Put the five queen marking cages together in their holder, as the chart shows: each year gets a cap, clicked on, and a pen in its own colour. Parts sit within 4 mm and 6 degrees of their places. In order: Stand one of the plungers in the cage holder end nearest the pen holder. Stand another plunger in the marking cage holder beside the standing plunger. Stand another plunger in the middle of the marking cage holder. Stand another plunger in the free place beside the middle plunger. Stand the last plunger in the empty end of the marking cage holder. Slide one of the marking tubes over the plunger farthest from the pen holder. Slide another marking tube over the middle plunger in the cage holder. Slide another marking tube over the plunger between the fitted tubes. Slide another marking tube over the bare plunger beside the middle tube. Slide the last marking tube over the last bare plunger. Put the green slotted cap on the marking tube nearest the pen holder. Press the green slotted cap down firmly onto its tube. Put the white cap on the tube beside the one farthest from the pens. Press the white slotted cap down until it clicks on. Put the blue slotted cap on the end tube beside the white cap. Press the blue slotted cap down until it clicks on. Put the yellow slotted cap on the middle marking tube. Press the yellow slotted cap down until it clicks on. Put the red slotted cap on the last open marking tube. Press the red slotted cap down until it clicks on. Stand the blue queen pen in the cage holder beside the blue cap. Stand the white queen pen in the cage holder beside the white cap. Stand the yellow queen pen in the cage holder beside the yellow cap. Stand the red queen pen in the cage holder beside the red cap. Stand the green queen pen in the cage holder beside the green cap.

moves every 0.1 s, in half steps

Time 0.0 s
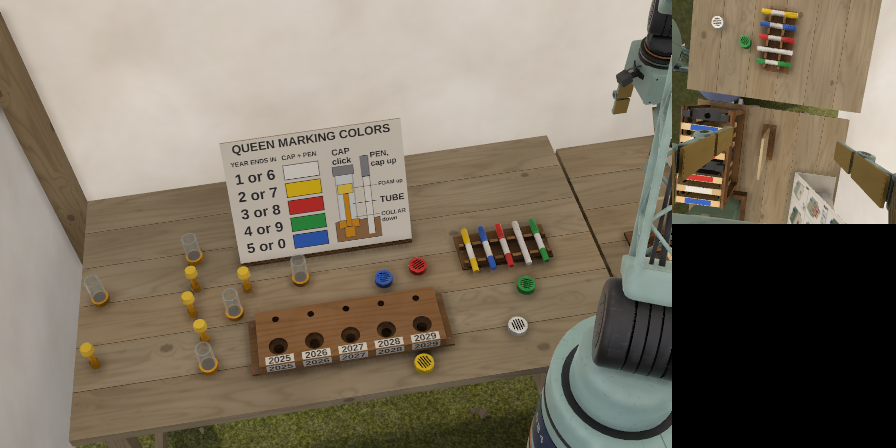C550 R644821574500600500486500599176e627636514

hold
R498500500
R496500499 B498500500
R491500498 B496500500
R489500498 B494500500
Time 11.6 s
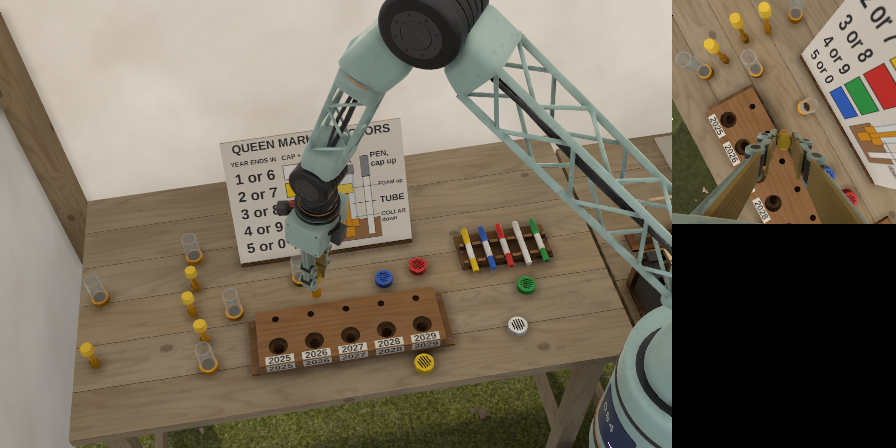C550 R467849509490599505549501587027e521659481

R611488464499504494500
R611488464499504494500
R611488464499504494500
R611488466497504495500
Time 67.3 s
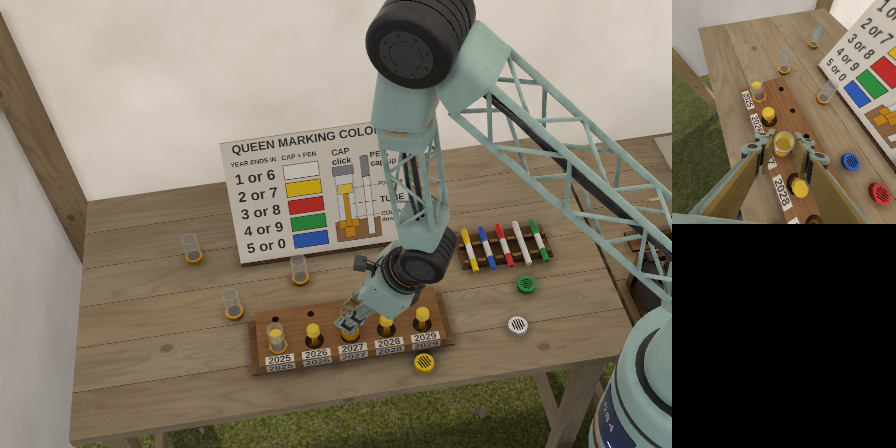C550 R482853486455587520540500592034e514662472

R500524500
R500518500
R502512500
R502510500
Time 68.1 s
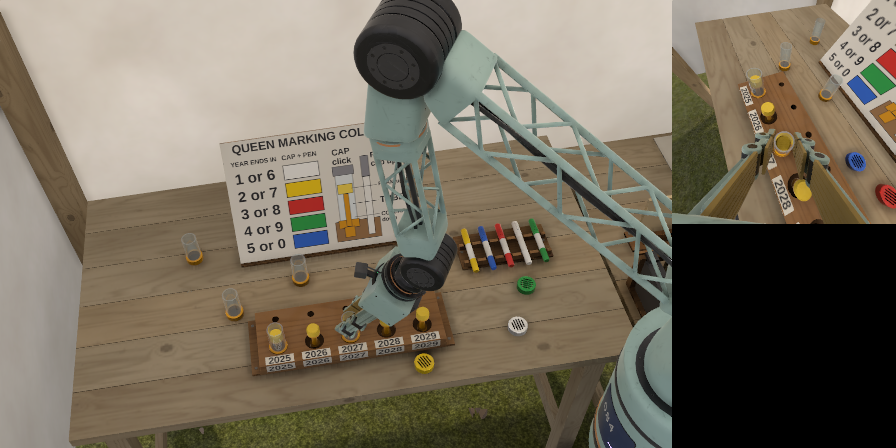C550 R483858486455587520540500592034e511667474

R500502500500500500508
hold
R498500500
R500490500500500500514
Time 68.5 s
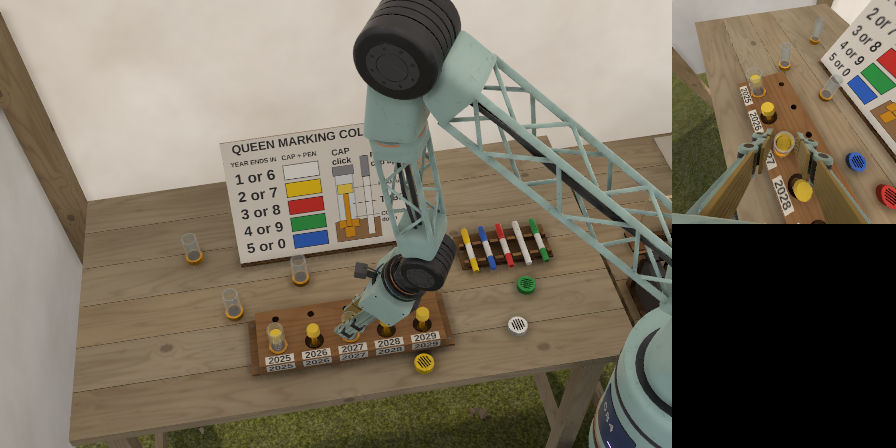C550 R482858486455587520540500592042e511667474

R500478500
R491464504500500498500
R469456510497500495500
R440460518494500489500
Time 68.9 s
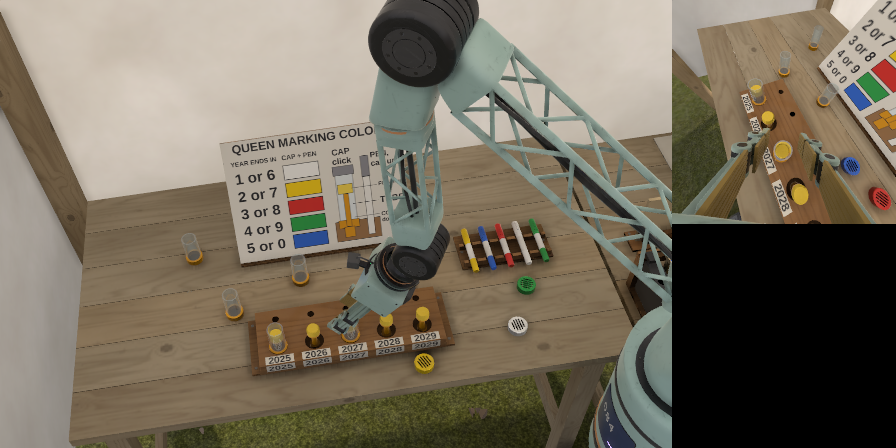C550 R478851487456588519540500592056e516660471

R416472527492498481500
R398484532491498477500
R391492534491498475500
R392498534489500476500
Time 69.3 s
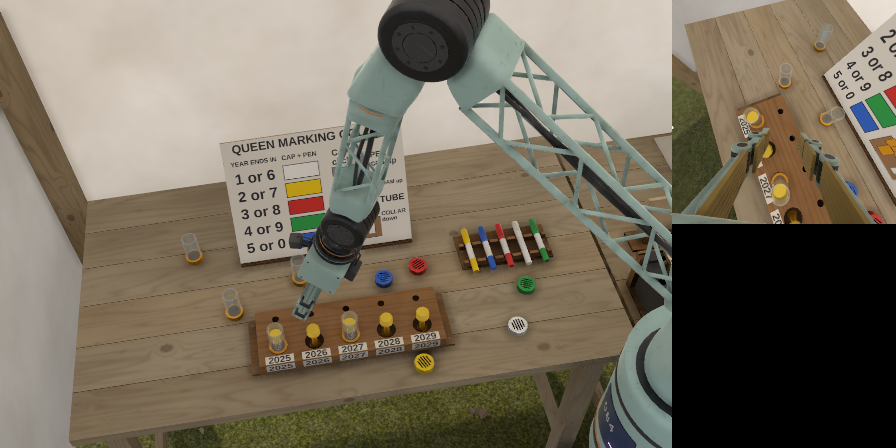C550 R458848494472595512539500592056e518655468

R392504534489498478500
R395504535492498479500
R394506531492498479500
R396508531492500481500
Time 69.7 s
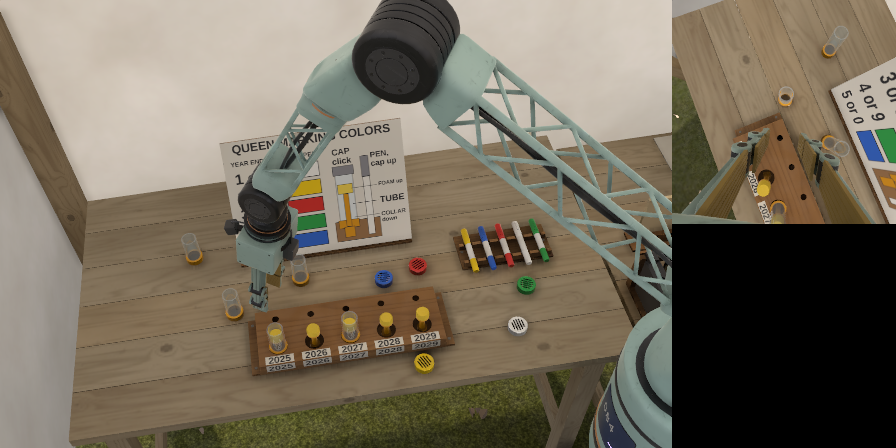C550 R438848500487599505538500593056e510667471

R398510532492500481500
R408510529495500485500
R420514526496498491500
R443518520
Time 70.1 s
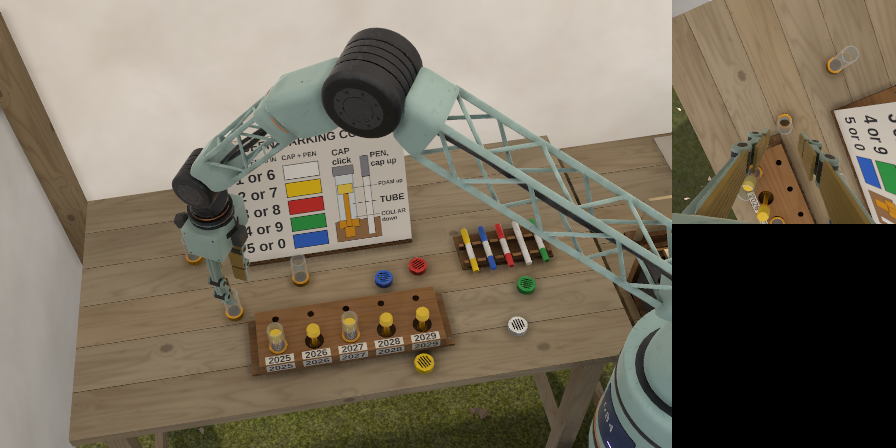C550 R419850506502600500537500593056e498685474

R470520512501500504500
R489518504
hold
hold
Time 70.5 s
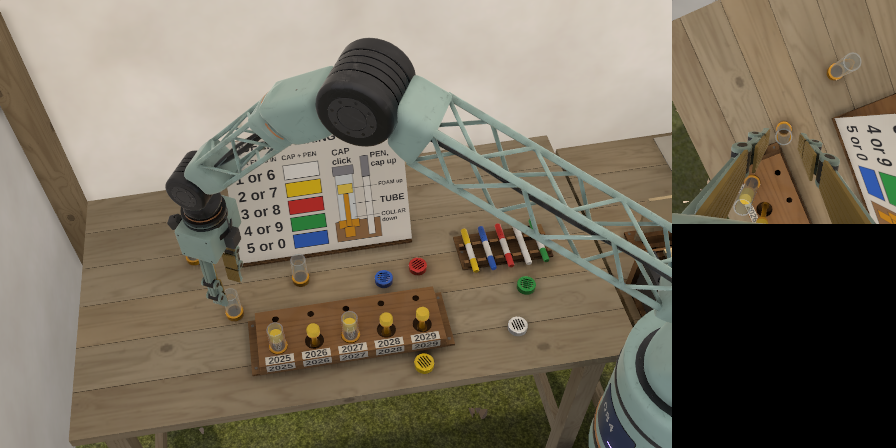C550 R415853508501600500537500593056e496690475

R502500500
hold
hold
R500512500
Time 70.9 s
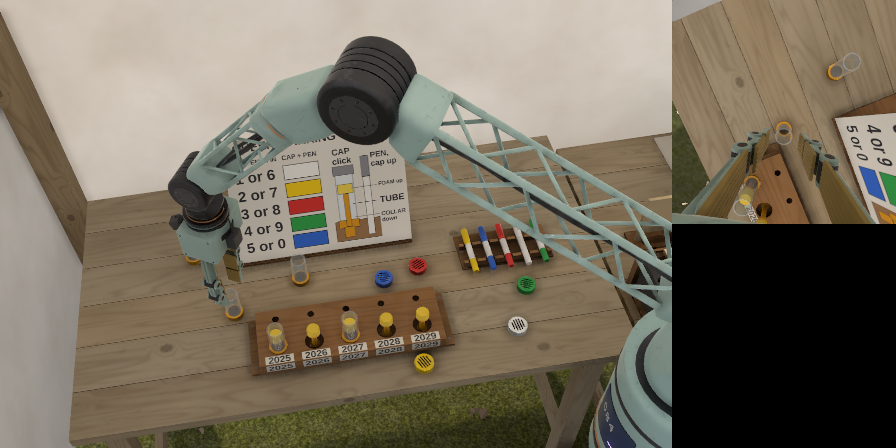C550 R415853508500600500537500593056e496690475

R500526500
R500542500
R500544500
R500536500
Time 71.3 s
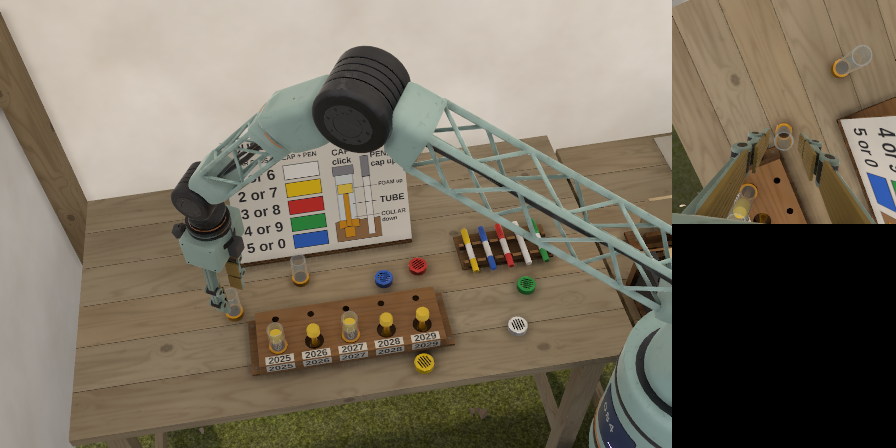C550 R415860508500600500537500593056e494694476

R500524500500500500470
R500510500
hold
R502502500
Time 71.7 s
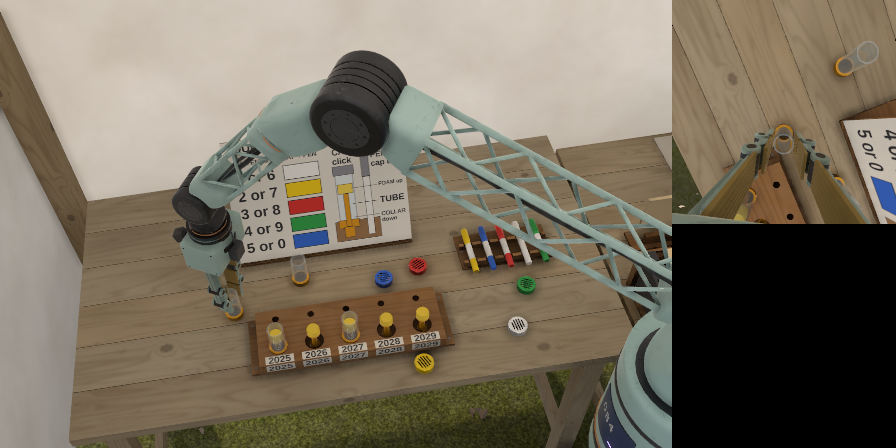C550 R415864508500600500537500593035e493697477

hold
R500502500
hold
hold
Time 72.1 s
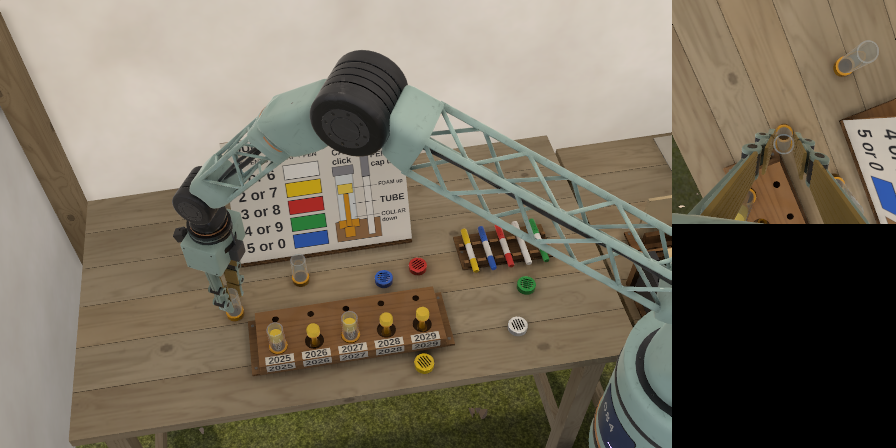C550 R415864508500600500537500593034e493697477

hold
R500486500
R502468498
R511436494
R522412487
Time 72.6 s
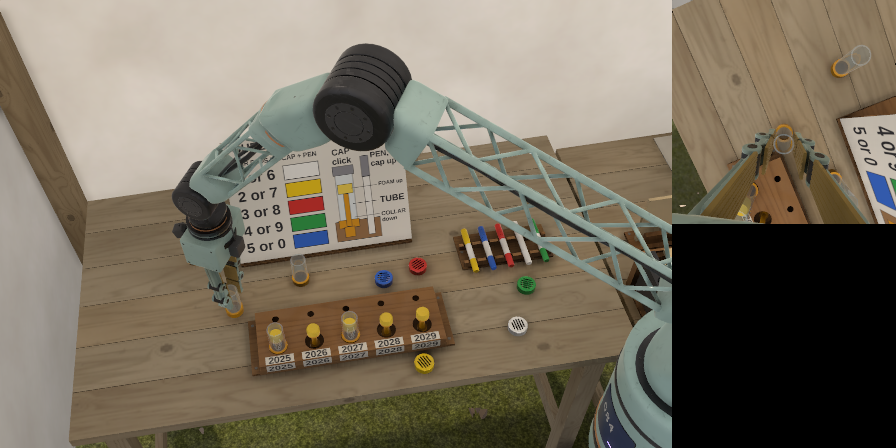C550 R415860508500600500537500593034e496691476

R544406477500498498500
R565416467
R582436459
R593450453497498495500
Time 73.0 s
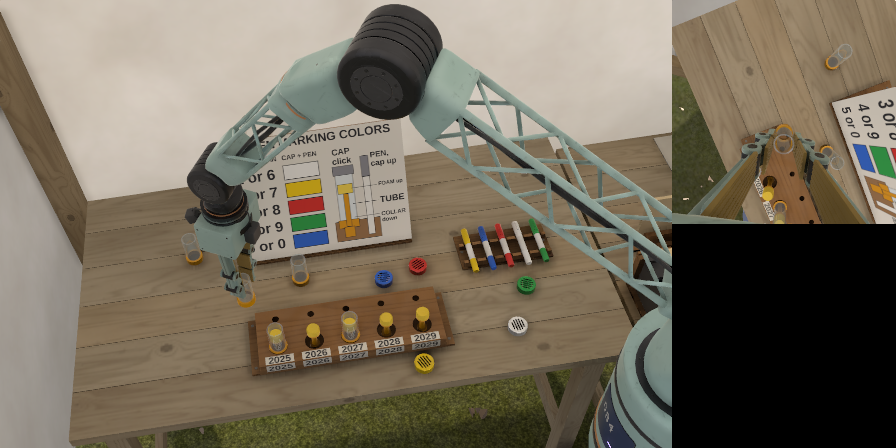C550 R428840501498600501537500593034e506671470

R600466448
R602476447
R604484447499498494500
R598494448
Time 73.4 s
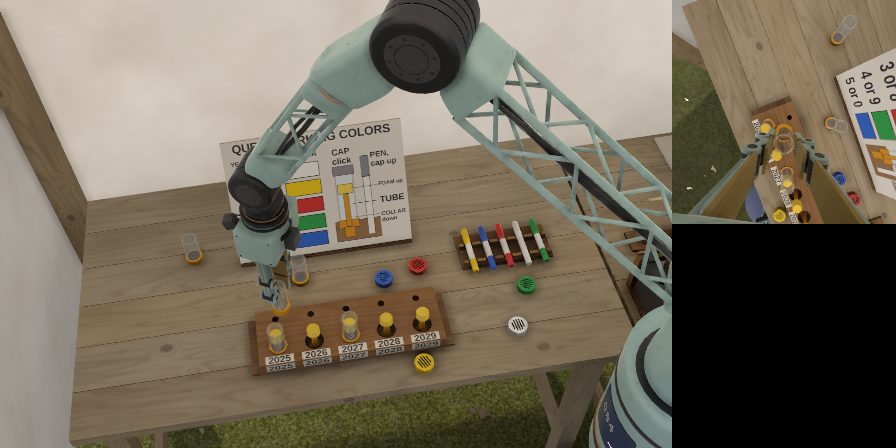C550 R446835492498600501536500593034e517656465

R583512455
R563526467
R535532483
R513528493
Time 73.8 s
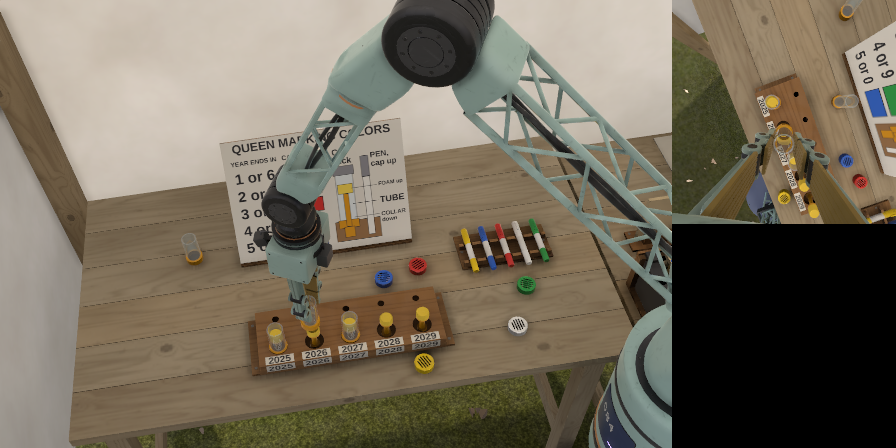C550 R462838483499600501535500594034e519652462

R502516500
hold
hold
R500510500
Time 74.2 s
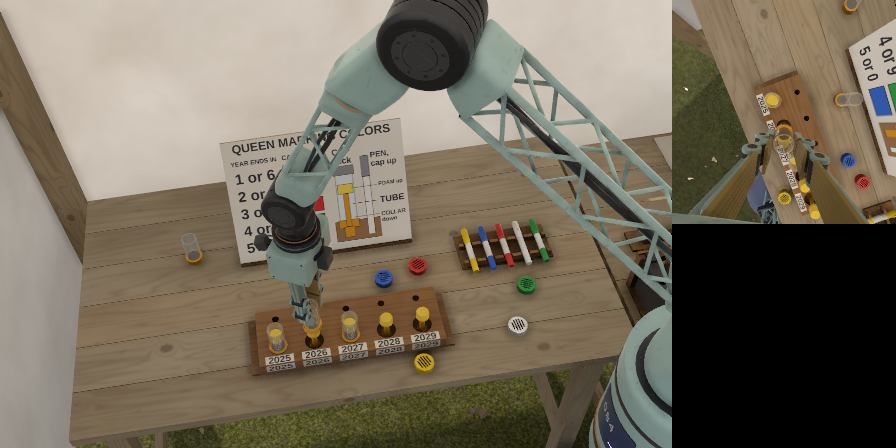C550 R462840483501600500535500594034e518654463

R500524500
R500536500
R500540500
R500542500
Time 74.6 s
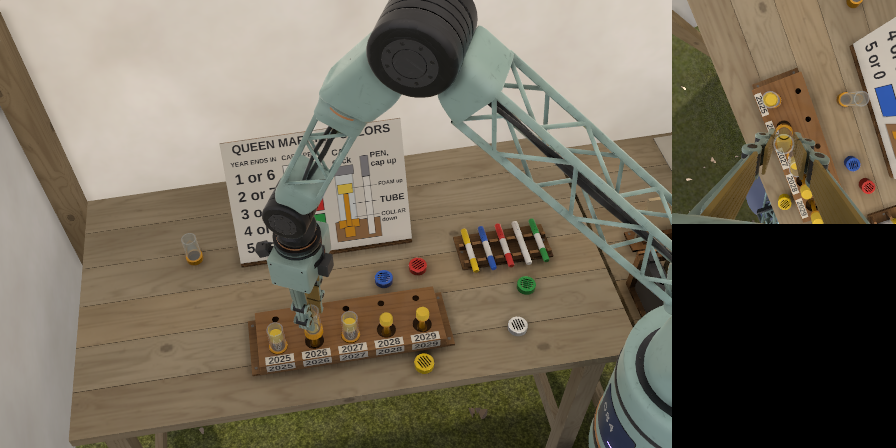C550 R462847483501600500535500594034e514658464

R500540500
R500536500
R500530500
R500524500
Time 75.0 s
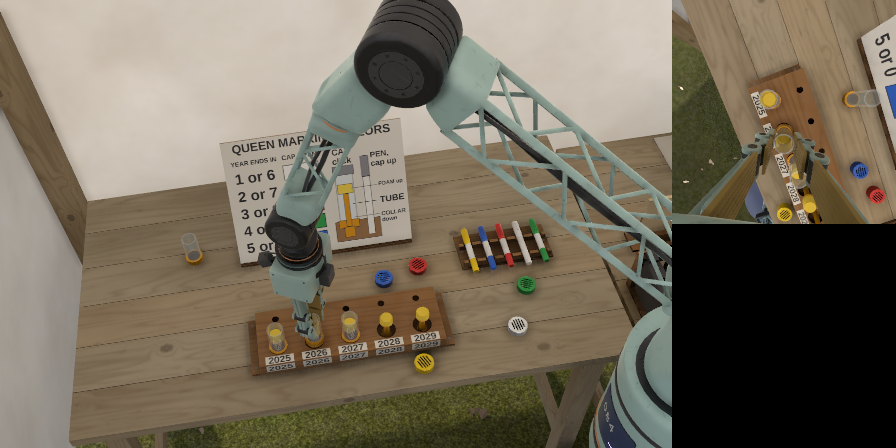C550 R462855483501600500535500594034e510664466

R500518500
R500510500
R500508500
hold
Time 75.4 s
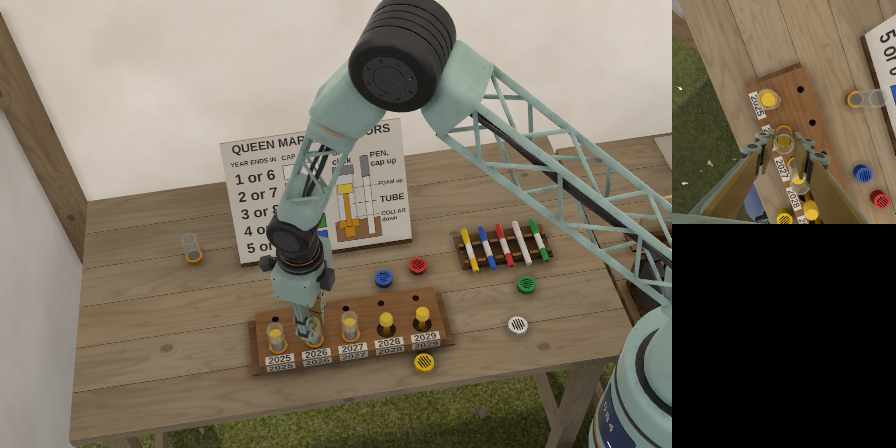C550 R462857483501600500535500594034e509666466

R500502500
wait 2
R500500500500500500510
R500500500500500500508
hold
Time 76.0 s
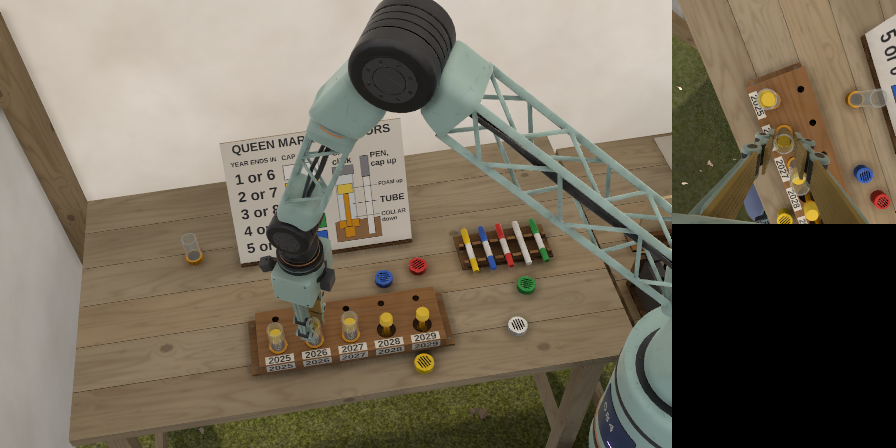C550 R462858483501600500535500594034e508666466

hold
R500498500500500500513
R500484500
R498468502
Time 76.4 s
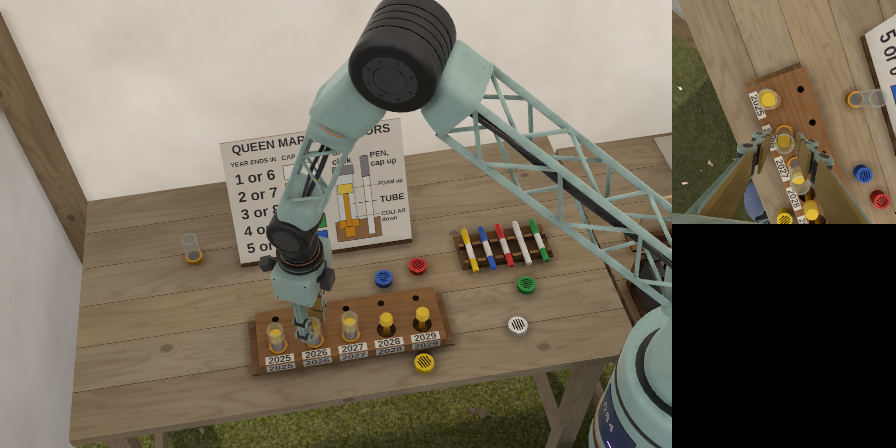C550 R462857483501600500535500594050e509665466

R484450513500500502500
R465442529501500504500
R441452551501502506500
R423470566504504509500
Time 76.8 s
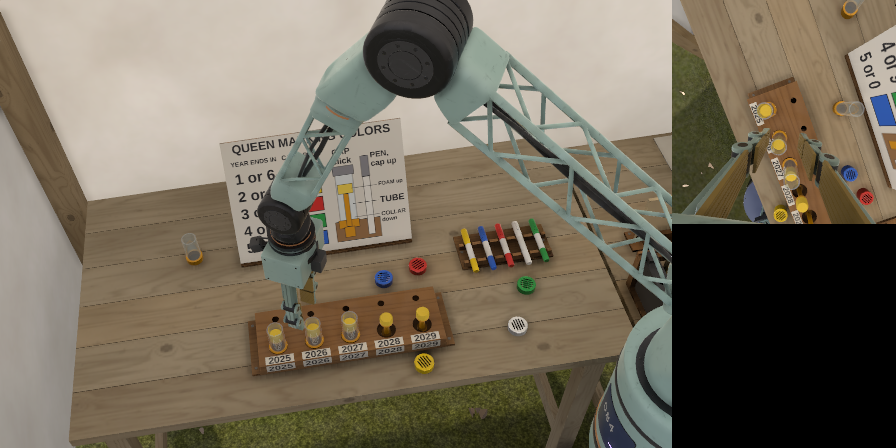C550 R456846489498600501535500594055e514660467

R411490577506506511500
R412500579507506513500
R410508579507504515500
R409510577507504515500
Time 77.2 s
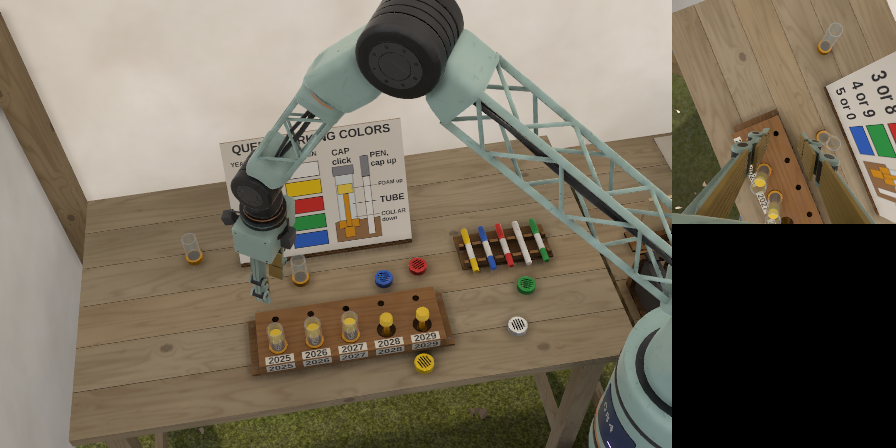C550 R438845505491600504538500592055e511667473

R409510577507506515500
R410510579507506517500
R410512579507506517500
R409512577510504518500
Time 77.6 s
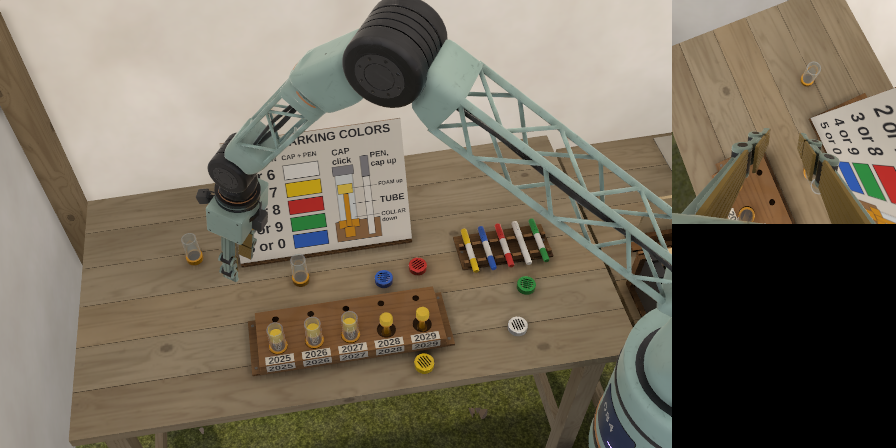C550 R419847521484598507542500591055e506677480

R409512577510504518500
R410510579510506518500
R410510579507506517500
R411514575507504517500
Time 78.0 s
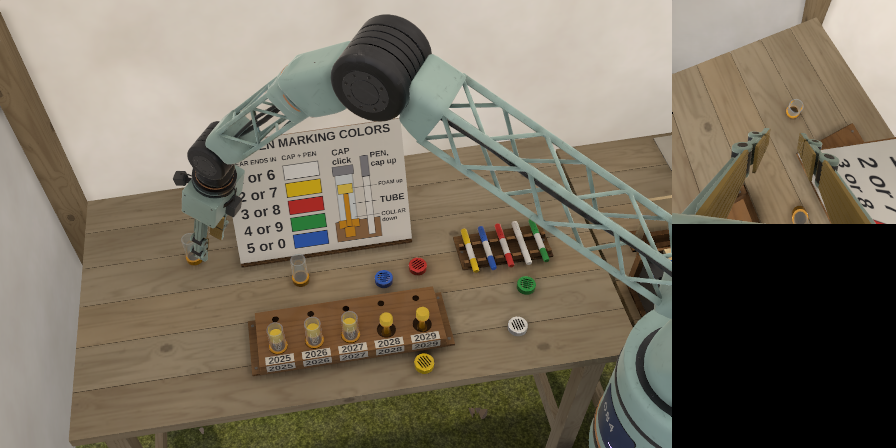C550 R401848537476596512545500589055e501690487

R423516564507504515500
R439518553
R462520534
R481522518
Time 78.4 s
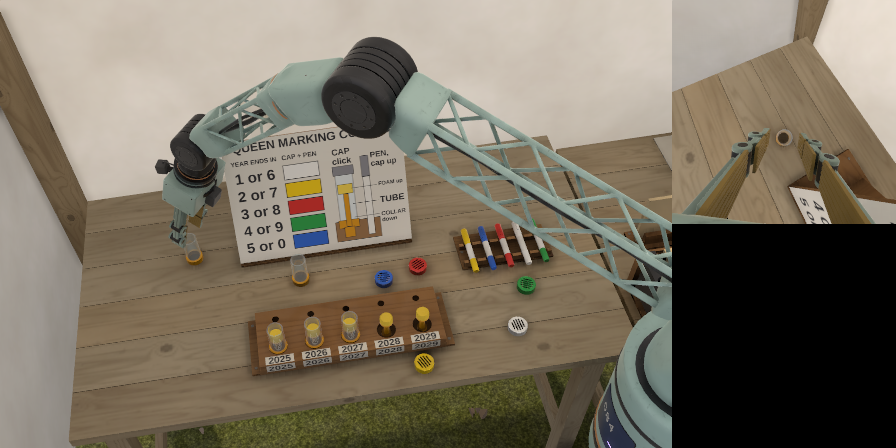C550 R388852548472595514546501589055e497703491

R495514503
R498504500
R500502500503500504500
hold
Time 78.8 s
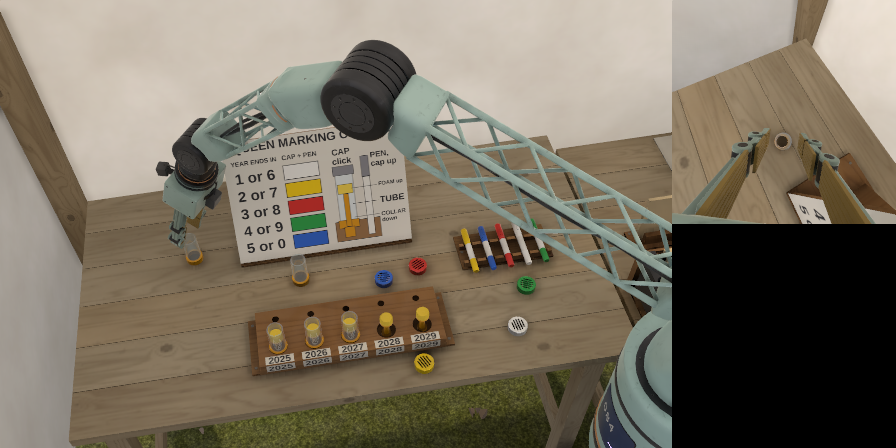C550 R388853549470594515546500589055e497704492

hold
R500512498
R498526498
R498540500
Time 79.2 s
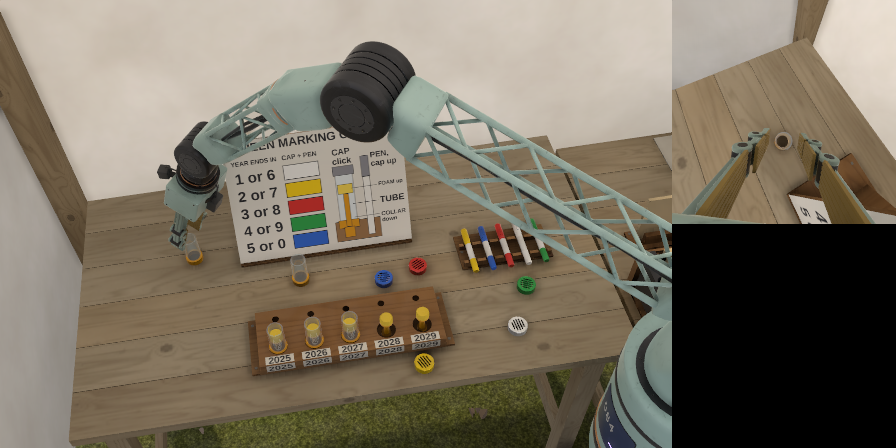C550 R388856549470594516546500589055e496705492

R500544500
R502536500
R500524500500500500471
R500510500
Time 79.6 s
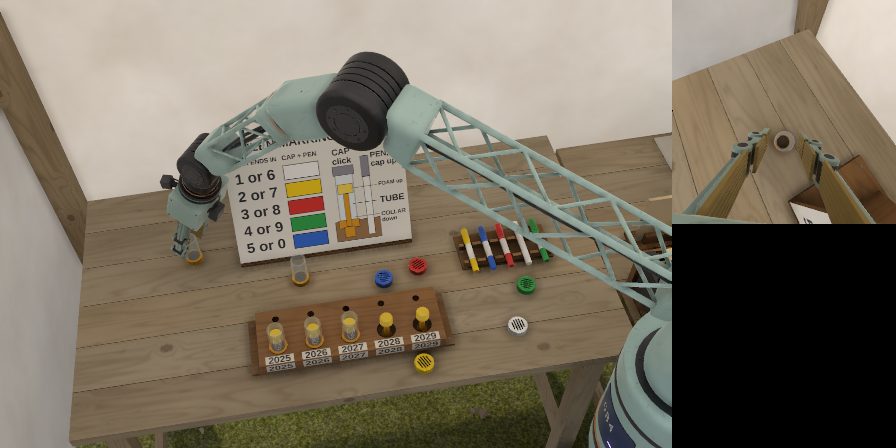C550 R387863549470594516546500589056e495710493

hold
hold
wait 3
R500500500500500500490
hold
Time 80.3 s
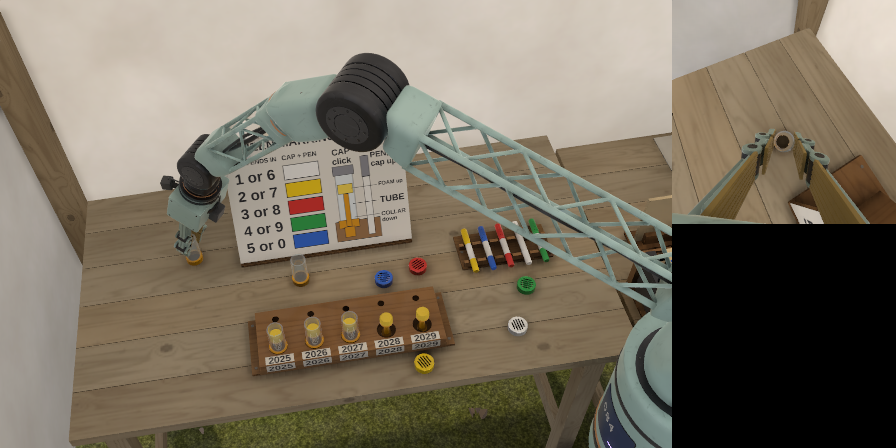C550 R387864549470594516546500589034e495711493

hold
R500486500
R504468499
R516438491
R535420483
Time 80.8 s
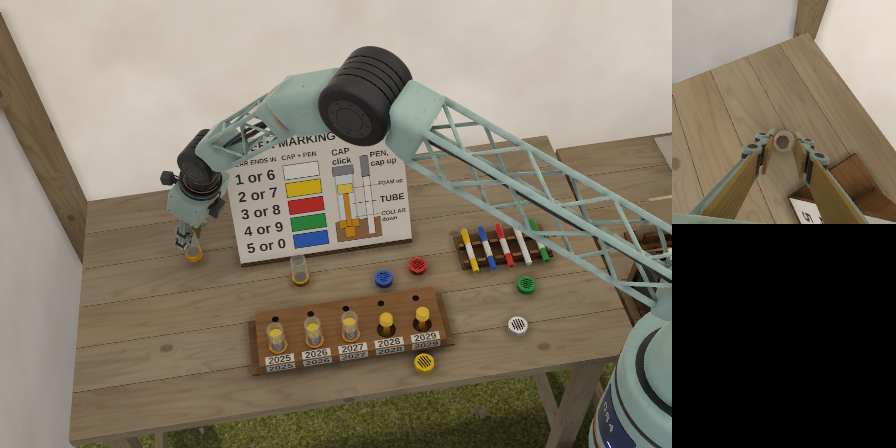C550 R389858548469594516546500589034e497705492

R561422468
R581440457
R594462451
R600472450
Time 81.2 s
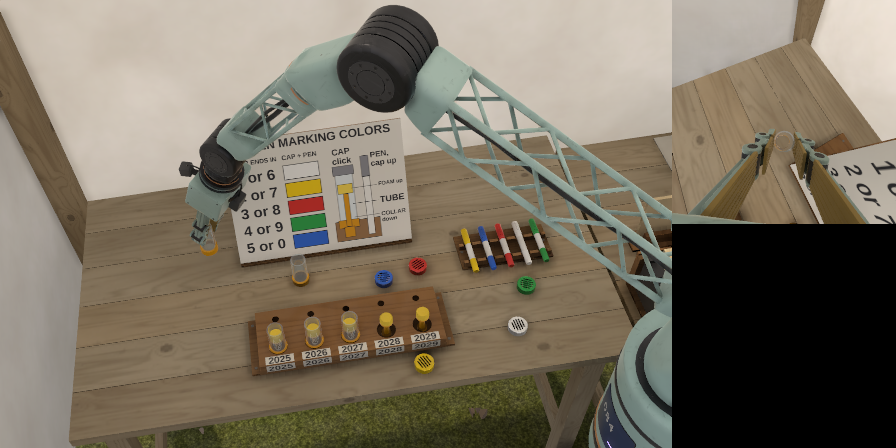C550 R404845540468593517547500589034e506683487

R604480447
R604486447
R604488447
R604490447
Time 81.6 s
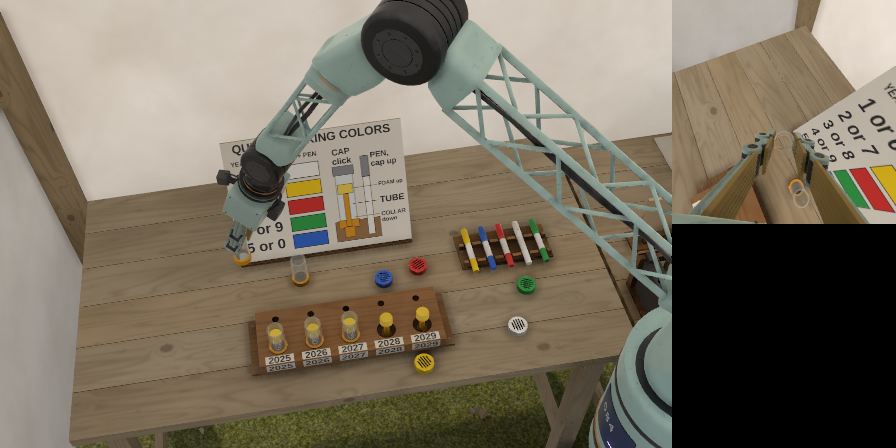C550 R425841529468593517547500589034e515667482

R604488447
R604490447
R604490447
R604490447
